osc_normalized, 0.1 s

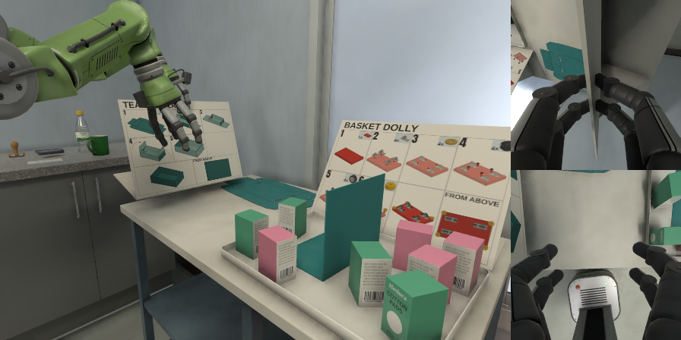R 456 -82 235, 37 -4 -93, -11 -99 0, 90, tips 18 -53 147, 18 52 147, -18 52 147, -18 -52 147. L 658 193 301, 26 -35 -90, 12 94 -33, 0, tips 19 3 146, 18 -9 146, -18 -8 146, -18 5 145. Base. Camera 53 -675 320, 73 64 -23, 66 -75 -1

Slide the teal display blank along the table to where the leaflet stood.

[0.001, -0.002, 0.002, -0.001, 0.002, 0.014, -0.43, 0.000, 0.000, 0.000, 0.000, 0.000, 0.000, 0.000, 0.000, 0.000, 0.000, 0.000, 0.000, -0.008, 0.010, 0.001, 0.000, 0.000, 0.000, 1.00, 0.000, 0.000, 0.000, 0.000, 0.000, 0.000, 0.000, 0.000, 0.000, 0.000, 0.000, 0.000, 0.000, 0.000, 0.000]
